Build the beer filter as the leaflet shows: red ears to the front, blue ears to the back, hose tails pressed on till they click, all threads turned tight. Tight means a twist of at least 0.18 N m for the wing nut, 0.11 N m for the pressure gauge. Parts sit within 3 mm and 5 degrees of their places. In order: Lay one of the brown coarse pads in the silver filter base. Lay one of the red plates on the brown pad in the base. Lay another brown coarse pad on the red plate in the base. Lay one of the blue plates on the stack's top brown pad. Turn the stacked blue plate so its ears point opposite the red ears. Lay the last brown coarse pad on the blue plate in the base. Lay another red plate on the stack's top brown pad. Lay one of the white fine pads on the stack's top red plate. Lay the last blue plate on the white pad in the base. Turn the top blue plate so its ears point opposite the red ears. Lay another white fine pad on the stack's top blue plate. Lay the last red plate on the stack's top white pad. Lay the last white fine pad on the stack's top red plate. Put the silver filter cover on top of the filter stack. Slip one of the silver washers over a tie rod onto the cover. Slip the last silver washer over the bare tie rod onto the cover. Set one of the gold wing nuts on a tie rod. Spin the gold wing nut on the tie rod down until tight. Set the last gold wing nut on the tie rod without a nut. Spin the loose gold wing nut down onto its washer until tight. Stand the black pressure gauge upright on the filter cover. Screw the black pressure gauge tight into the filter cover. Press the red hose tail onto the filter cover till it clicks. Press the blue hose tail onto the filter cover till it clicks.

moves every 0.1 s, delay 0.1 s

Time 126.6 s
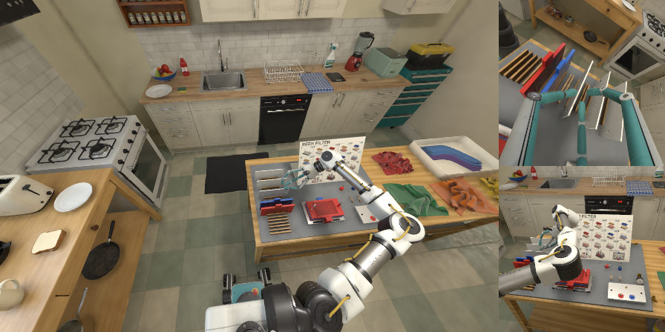C552 R552709380430571491487500599023t500482700i516509699m485509699e630646299

R494524496
R492525496
R490522496500500500500t500503500i498499500m502499500
R491515497t500505500i496498500m504498500
R492509498t500505500i496498500
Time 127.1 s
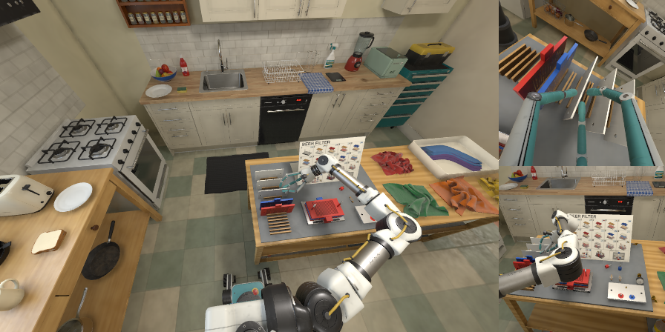C552 R550717379430571491487500599021t500484700i515508699m485508699e630649300

R495504498t500505500i496498500m504498500
Rt500505500i496498500m504498500
Rt500505500i496498500m504498500
Rt500505500i496498500m504498500
Rt500500499i500499500m504497500
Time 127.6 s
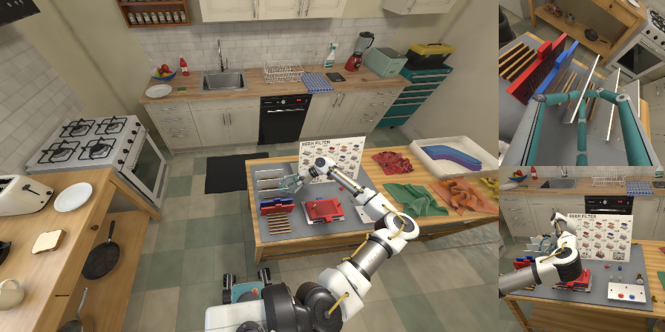C552 R548719379430571491487500599007t500491700i509506700m492506700e629649300

Rm504497500
Rm505496500
Ri499499499m501498499
R499497499t500507498i492496497m507495496
R499492499t500512496i486492494m512492493
R499483499t500515495i483490493m516490492
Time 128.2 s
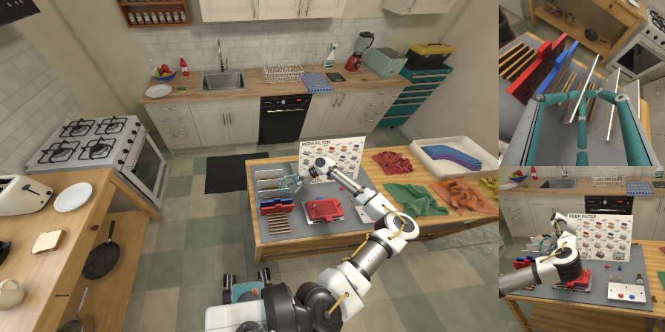C552 R548719379430571491487500599002t500490699i506504698m496504699e629649300

R499468499i486491494e500491499
R499454498t500513495m515490493e501487497
R499442498i486491493e500483498
R499436498e500484496
R501436497501500500500e501485494
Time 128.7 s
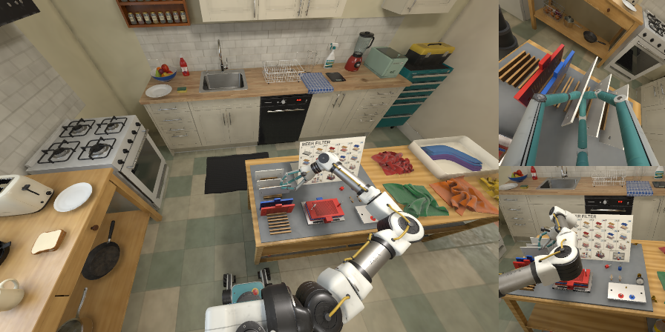C552 R548705379430571491487500599000t500492699i505504698m497504699e630644299

R505440495503500500500e504489490
R514452490509500501500e512495479
R523464484514500502500
R532477479520500503500
R537485476523500504500
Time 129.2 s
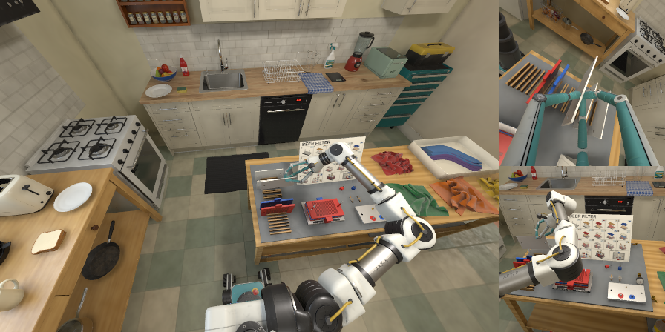C552 R553685376429570498487490599000t500492699i505504698m497504699e636642289

R539490475525500504500
R540492475525500503500
R540493475525500503500
R540493475525500503500
R540493475525501503500
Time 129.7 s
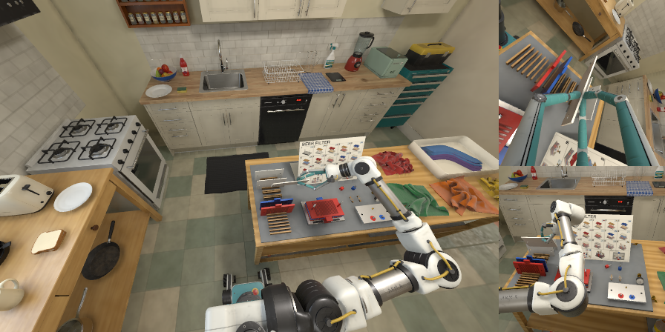C552 R568681369425563520489458590000t500492699i505504698m497504699e645654265

R540494475525501503500
R540497475525501503500e501535441
R540501475525500504500e498536441
R539509476525500504500e494538445
R539516476526500503500
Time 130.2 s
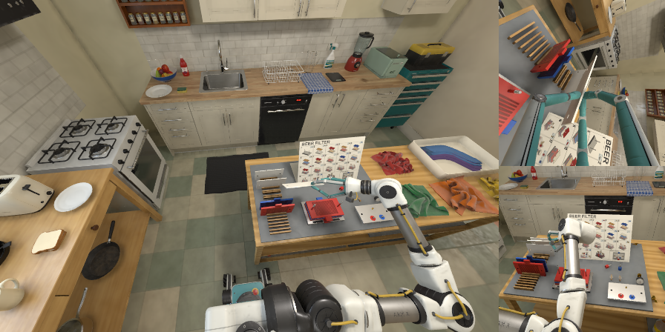C552 R584679362423549540493430571000t500492699i505504698m497504699e646667242

R539522476526500503500
R540526476526501503500
R541527476526501503500
R542528477526501503500e480546471
R541528477526500503500e478549479
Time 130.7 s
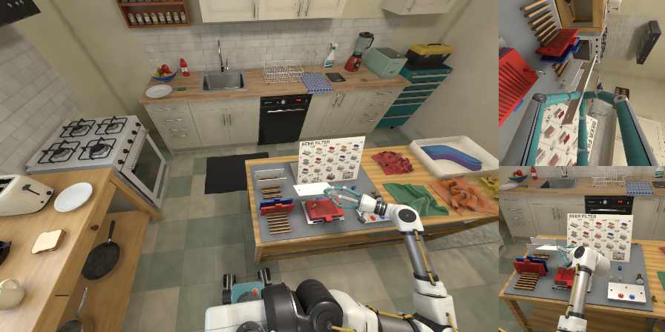C552 R600687355421529555497410543000t500492699i505504698m497504699e640682224

R540529477526500503500
R539529478525500503500m514489493
R537528479525500503500
R532526482521500503500
R525523486517500502500
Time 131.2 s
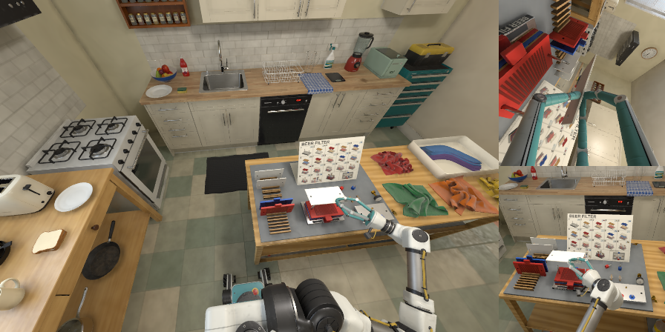C552 R616697348421505561502401511000t500492699i505504698m496504699e631700221

R515517490511500501500
R508511494
R502505497503500500500
hold
hold
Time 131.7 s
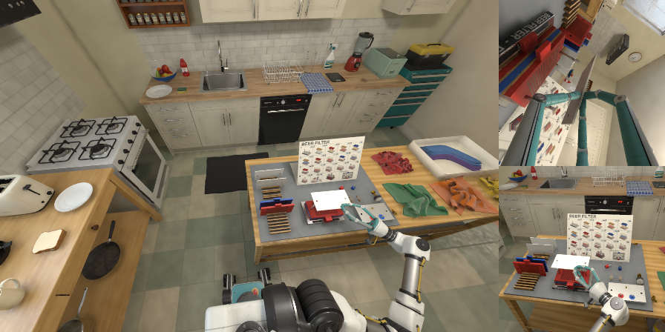C552 R621703345421496561504400498000t500492699i505504698m496504699e629705223

R499499499
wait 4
R499499501
hold
hold
hold
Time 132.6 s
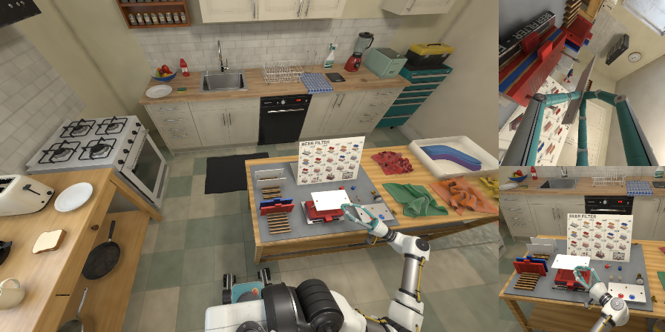C552 R622703345421496561504400498000t500492699i505504698m496504699e629705223

hold
R498505499
R498512499500499501500
R498518499499498501500
R498519499499498501500
R498516500
R498512500
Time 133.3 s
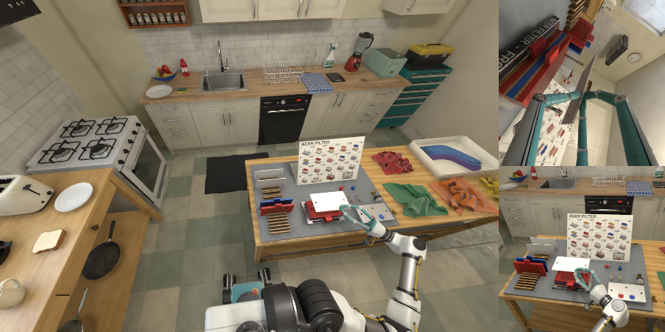C552 R621708345420495559505400499000t500492699i505504698m496504699e628707225

R498507499
hold
R499501498
hold
hold
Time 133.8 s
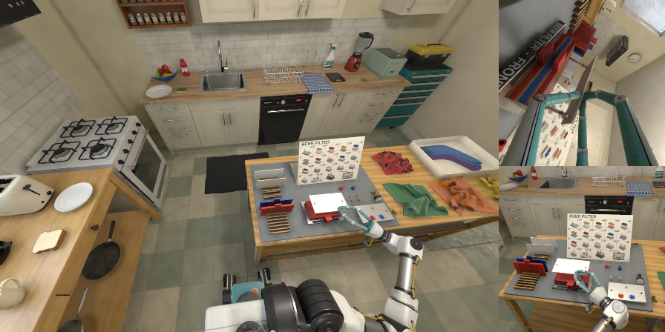C552 R621711345420495559505400499000t500492699i505504698m496504699e628707225

R500499500
R499499500
R498500501
R498501500
R498502499
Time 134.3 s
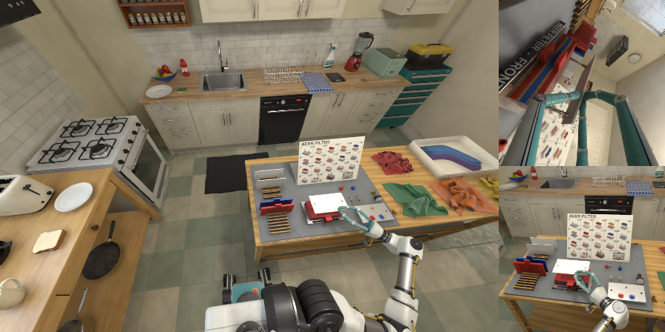C552 R621712345420495559505400499000t500492699i505504698m496504699e628707225

R499502498
hold
R499500499
hold
hold
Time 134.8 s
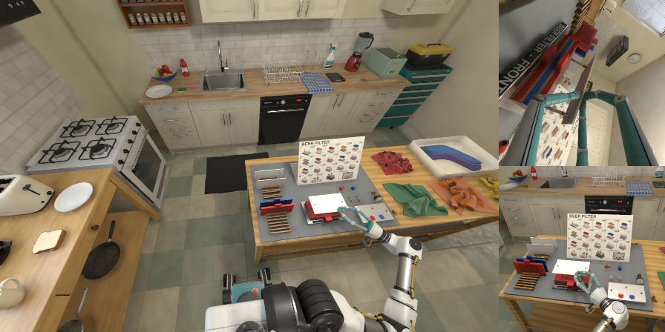C552 R621713345420495559505400499000t500492699i505504698m496504699e628708225

Rt500506498i493495497m507494497
R499500499t500501500i500500501m500500501
R499501499t500499500i501500500m499500500
R499503499499500498500t500499500i501501500m499501500
R498504500496500494500t500498500i502500499m498500499
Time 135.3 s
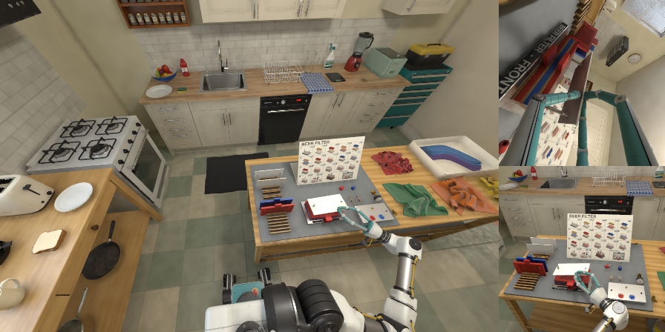C552 R621713345420496559505400499004t500490699i507505699m495505699e628708225

R497504501494500489500t500498499i502501499m498501499
R496504501491499485500t500491500i509504500m490505500
R495505501489500483500t500486500i513506501m488506501
R496506501488500483500t500489501i510505501m489505501
R498506500489500484500t500496500
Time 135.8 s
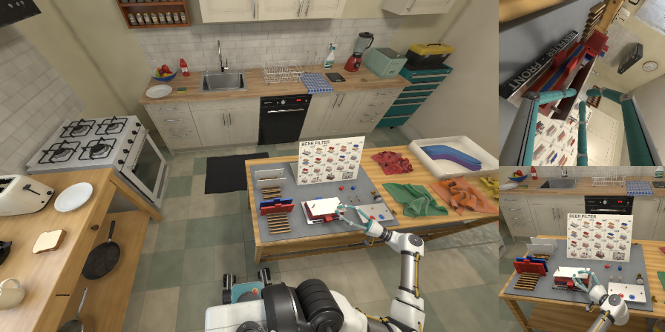C552 R620717345420516558487401510031t500476699i518511699m483511700e632700223

R502505496491500487500i501500500
R507503493494500491500
R511501490t500501500
R513500488
R512499490
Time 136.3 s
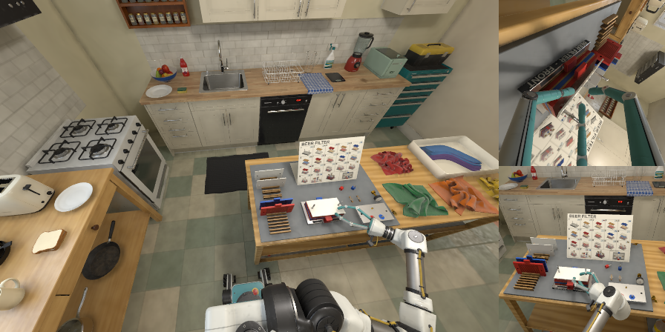C552 R624720343423531556475405518033t500476699i519511699m481511700e634695221

R509499492
R505498495
R502498497t500501500
hold
hold
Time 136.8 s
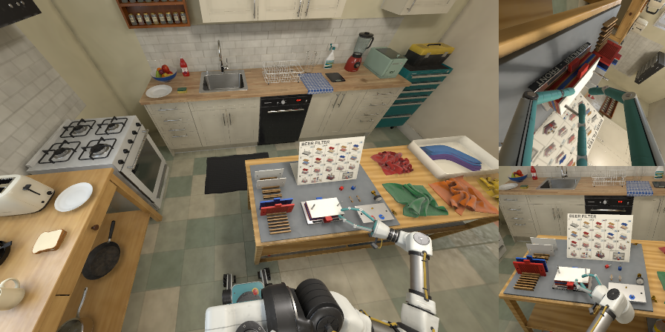C552 R626720341423531556475405518032t500477699i519511699m481511700e634694221

hold
R499491498496500500500m501499499
R498481497492501500500t500504499i495497499m506496498
R497463496485502499500t500501500i499499500m502499500
R493450496479504499500t500501500i498499500m502499500e514466502
R482445500474504499500t500506499i492496498m507496498e515463506
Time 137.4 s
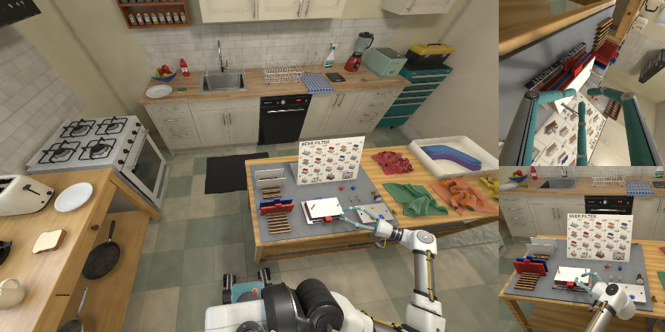C552 R626712340425538553475408530026t500479699i517510699m484509699e636688220

R469450506472505499500t500499500i499500500m501500500
R453459513471505499500t500504499i494497498m506497498
R441468519472505499500t500498501i504502502m495503502
R434473522472504499500
R431477524472504500500e515466542
